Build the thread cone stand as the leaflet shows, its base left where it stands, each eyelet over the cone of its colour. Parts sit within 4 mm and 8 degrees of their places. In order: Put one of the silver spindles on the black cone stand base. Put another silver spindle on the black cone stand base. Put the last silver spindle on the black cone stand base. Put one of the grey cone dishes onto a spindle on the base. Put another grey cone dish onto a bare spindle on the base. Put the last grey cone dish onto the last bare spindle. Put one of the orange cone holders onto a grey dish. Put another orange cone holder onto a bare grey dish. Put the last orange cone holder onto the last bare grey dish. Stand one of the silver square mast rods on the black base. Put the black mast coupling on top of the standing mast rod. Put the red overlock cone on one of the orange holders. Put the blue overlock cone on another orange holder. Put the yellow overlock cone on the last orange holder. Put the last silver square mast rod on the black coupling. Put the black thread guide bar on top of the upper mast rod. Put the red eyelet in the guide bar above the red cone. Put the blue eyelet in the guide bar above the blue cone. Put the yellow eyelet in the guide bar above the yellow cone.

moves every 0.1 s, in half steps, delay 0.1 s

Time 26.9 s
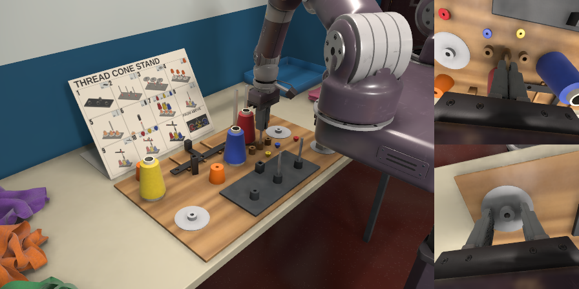C532 R586659506500600500429500430046e585532505 L532641504500600500429500430006e540526464

L500454496
L499450488
L496452462
L492458436
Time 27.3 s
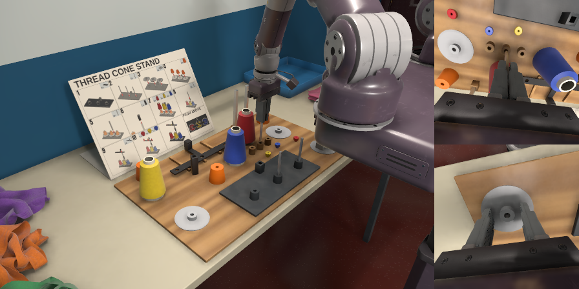C532 R586659506500600500429500430046e585532505 L532632502500600500429500430006e540517461

L487470413
L485486401
L485498396
L485504394
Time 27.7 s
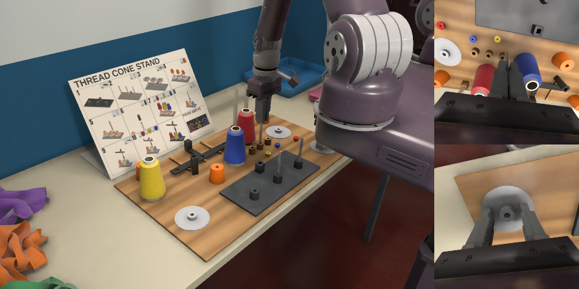C532 R586659506500600500429500430046e585532505 L529627484500600501429500430006e537506453

L485506396
L485506396
L485506394
L486506397
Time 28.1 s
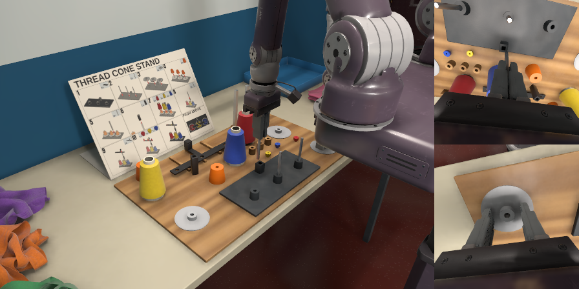C532 R586659506500600500429500430046e585532505 L526628462500600501429500430006e531503447

L487504404500500500500
L487504418
L492502436
L495502455
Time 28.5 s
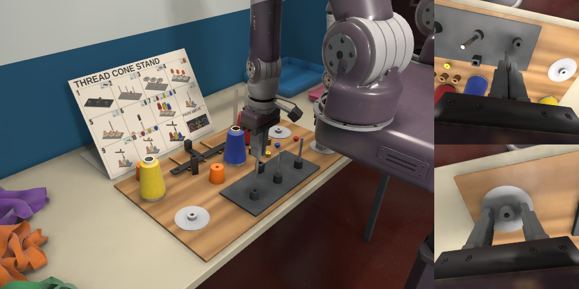C532 R586659506500600500429500430046e585532505 L522630443500600501429501430006e524503439

L498500477
hold
hold
hold
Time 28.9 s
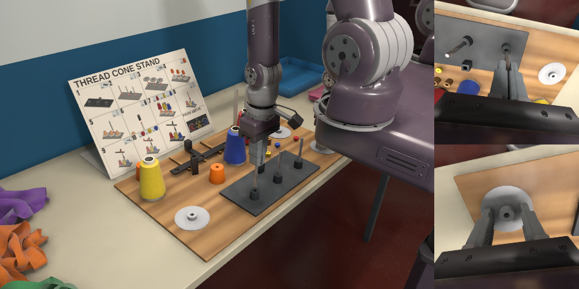C532 R585659506500600500429500430046e585532505 L522630439500600500429500430006e523503438

hold
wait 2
L500500500
hold
hold
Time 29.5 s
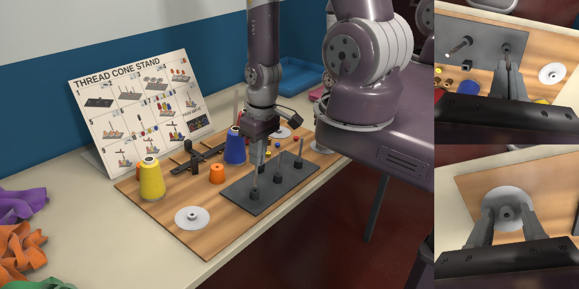C532 R585659506500600500429500430046e585532505 L522630439500600500429500430006e523504438

hold
L501512498
L501524498
L501526498
L501520498
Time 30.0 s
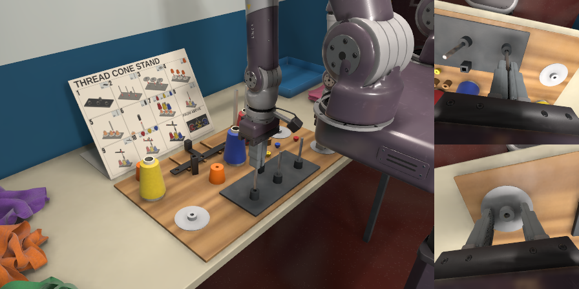C532 R586659506500600500429500430046e585532505 L522634439500600500429500430006e522508440

L501518498
L501518498
L501518498
L501516498
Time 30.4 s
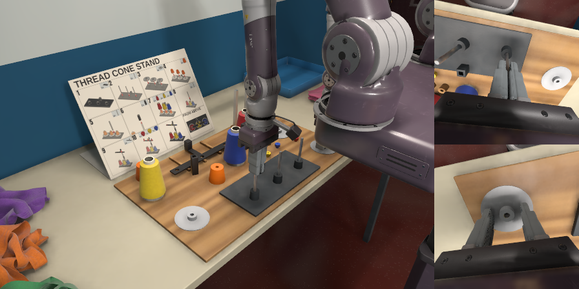C532 R586659506500600500429500430046e585532505 L522638439500600500429500430006e521512441

L501510498
hold
hold
L501498498
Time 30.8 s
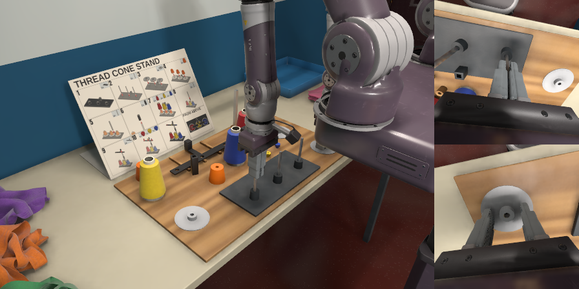C532 R586659506500600500429500430046e585532505 L522640439500600500429500430006e521513442

hold
hold
hold
R501498498500500500471 L501498498500500500540
hold
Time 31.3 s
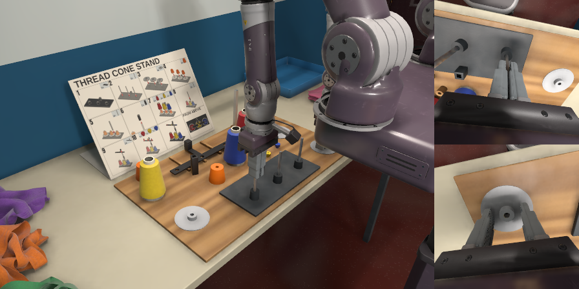C532 R585659506500600500429500430046e585532505 L522640439500600500429500430006e520513442

hold
hold
R501490498 L501492498
R501470498500500500493 L501472498
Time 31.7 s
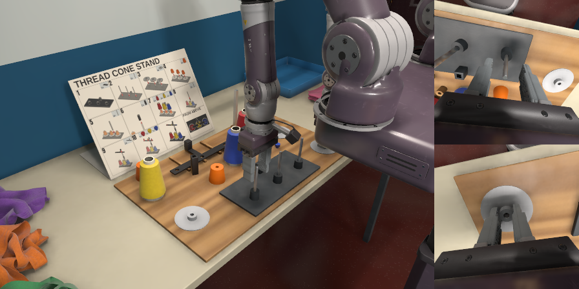C532 R585659506500600500429500430023e585532505 L522639439500600500429500430046e521513441

R500446496500500500504 L496450498
R496422491 L487438491
R488408483 L467450481
R479406474e489410468 L439486470e486480475
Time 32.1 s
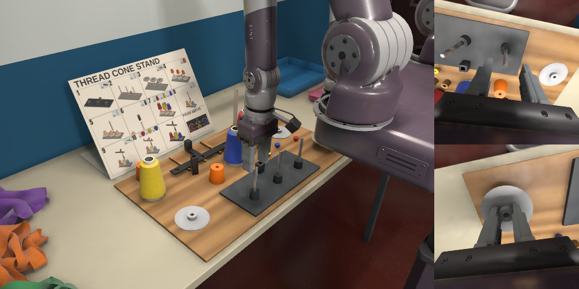C532 R585646505500600500429500430023e586517501 L519629439500600501429500430046e521502435

R466414461 L420522463
R452432445 L416548463501500498500
R443454431 L419562460
R437476424 L423566462
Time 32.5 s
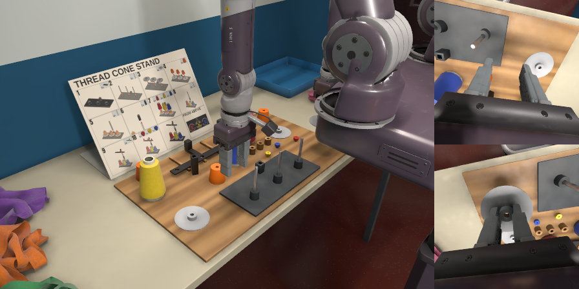C532 R576630495500600501429500430023e579503489 L503634432500600500429500430046e507510426

R435490423 L424566464
R436496426e486504420 L429562467e426562474
R444496437e503508428 L438552472e435554479
R459496453e506506447 L454538480e453542481
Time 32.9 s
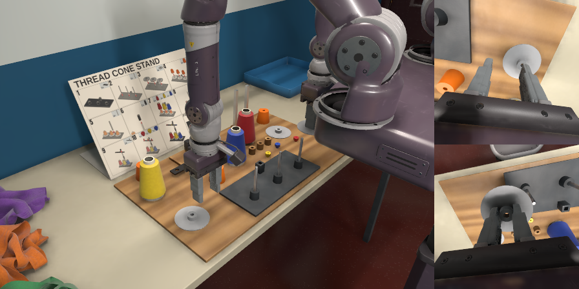C532 R563629480500600500429500430023e573503474 L487648424501600500429500430046e492523420

R474496471 L470522488
R489500486 L487510496
hold
hold
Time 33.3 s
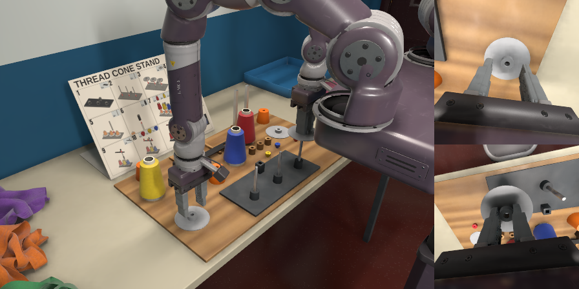C532 R558628474500600500429500430023e573503470 L481653422500600500429500430046e489527419

hold
hold
hold
R504498502
L504496502
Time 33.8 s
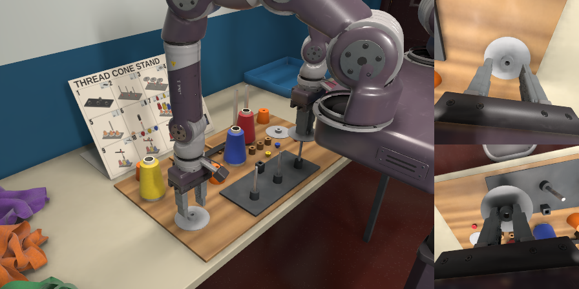C532 R558628475500600500429500430023e573503470 L481653422500600500429500430046e489527418

hold
hold
hold
R501510498 L501516498
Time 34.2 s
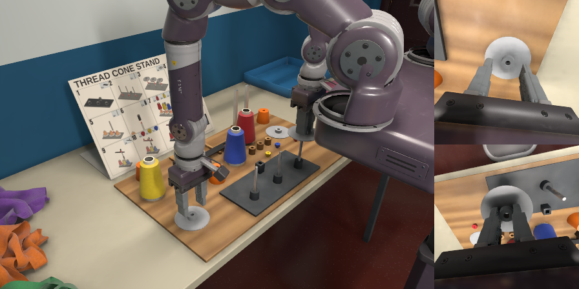C532 R558628475500600500429500430023e573503470 L481652422500600500429500430046e489526419

R499522497 L499532497
R500524500 L499532497
R500520500 L501522498500500500500
R503518499 L504512500
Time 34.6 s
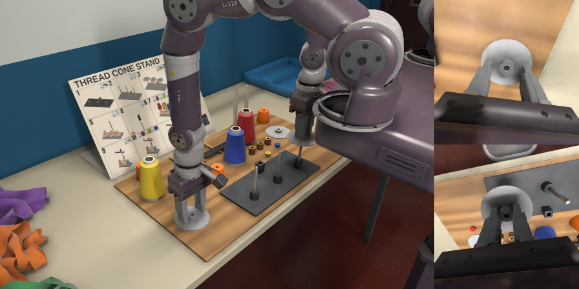C532 R557633475500600500429500430023e570507470 L481659422500600500429500430046e488533419

R503518499 L504502500
R504520500
R502522501
R502532501
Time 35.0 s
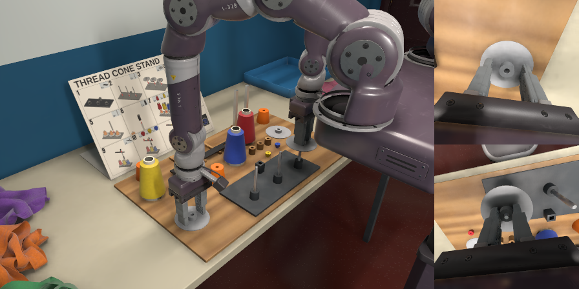C532 R558638475500600500429500430023e568512471 L481659422500600500429500430046e488533419

R502542501
R503548499
R503546499
R503536499
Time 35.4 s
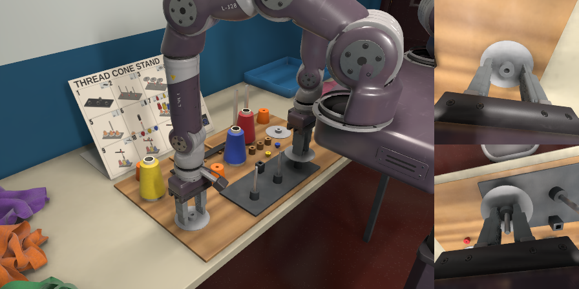C532 R557647475501600500429500430023e566519471 L481659422500600500429500430046e488533419

R502522501 L503498499
hold
R502500501
hold
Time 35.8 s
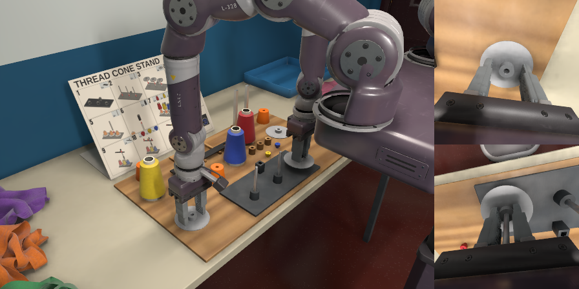C532 R557651475500600500429500430023e565524472 L481659421500600500429500430046e488533419

hold
R503500499500500500523 L502498501500500500471
hold
hold
L503498499
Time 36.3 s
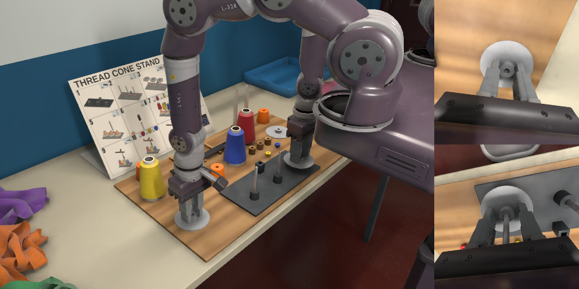C532 R557651475500600500429500430046e565524472 L481659422500600500429500430023e488533419

R502494501 L503494499
R502476501e522482495 L503474499500500500493
R504454502e538462492 L504450502500500500504e504478497
R502430505 L510424503
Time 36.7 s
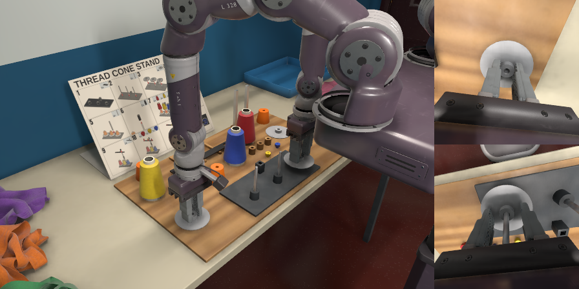C532 R557648475500600500429500430046e570520471 L481656422500600500429500430023e489528418

R501414512 L519406507
R498412530 L533404514
R496418549 L549406522
R491452572500500500500 L570428530
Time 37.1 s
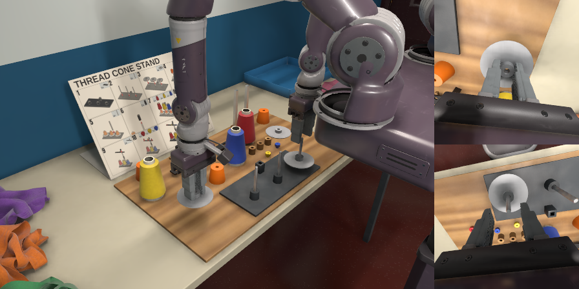C532 R557630479500600500429500430046e577505472 L486637424500600500429500430023e497509420

R489490589 L585452536
R488522597 L597474539
R490542591500500500500 L598490540
R490552587 L592498539
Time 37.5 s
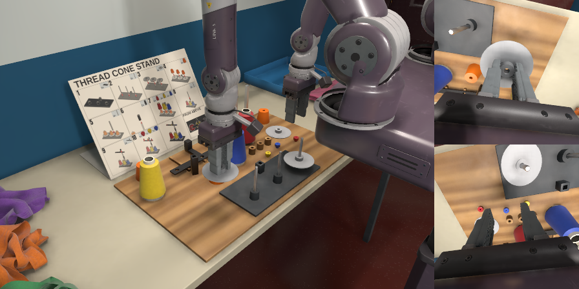C532 R555628495500600500429500430046e578507481 L501628431500600500429500430023e507502427

R491560585 L589500533500500500500
R492560583 L568500525
R491560581 L547500517
R491558576 L525500508
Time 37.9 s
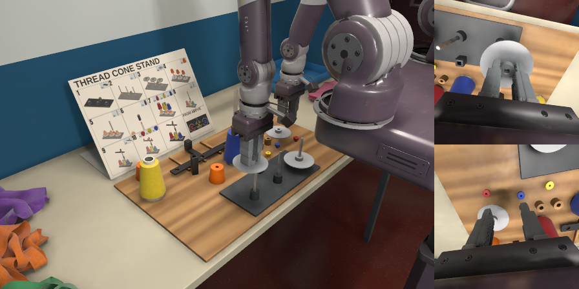C532 R553640513500600499429499430046e576520494 L519628438499600500429499430023e520501438

R490552569
R492538552
R496526534
R500512518
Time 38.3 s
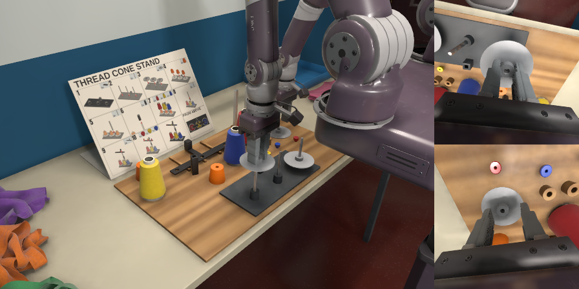C532 R551652529500600499429500430046e575535504 L522628439500600500429500430023e522502439

hold
hold
hold
R501500498
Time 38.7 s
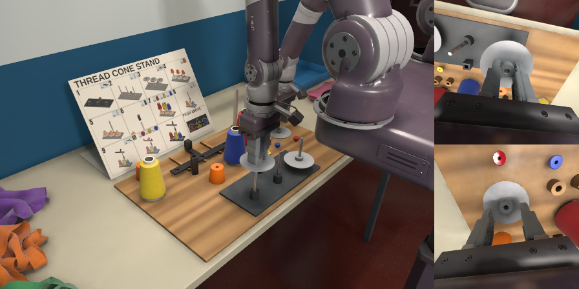C532 R552653530500600500429500430046e575535504 L522628439500600500429500430023e522502440

hold
hold
R499500497
hold
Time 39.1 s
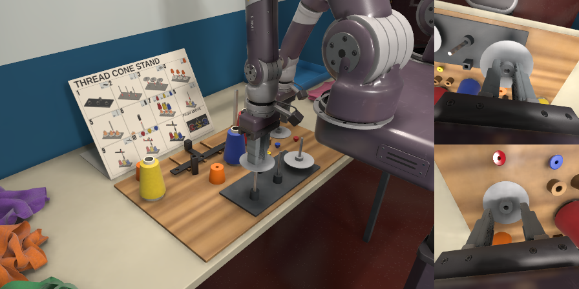C532 R551653530500600500429500430046e575535504 L522628439500600500429500430023e522502440

R501498498 L501500498
hold
hold
R503514499 L501510498
R504528500 L501522498
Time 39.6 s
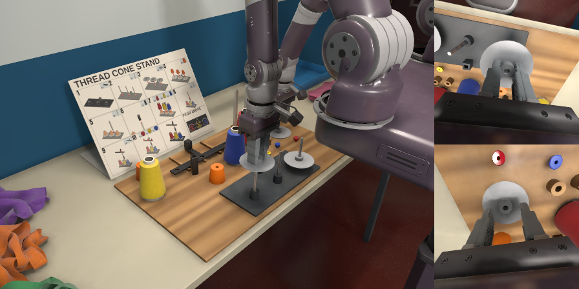C532 R552654530500600500429500430046e575537504 L522629439500600500429500430023e522503440

R504528502 L501524498
R502520501 L500522500
R503512499 L501520498
R501502498 L502518496
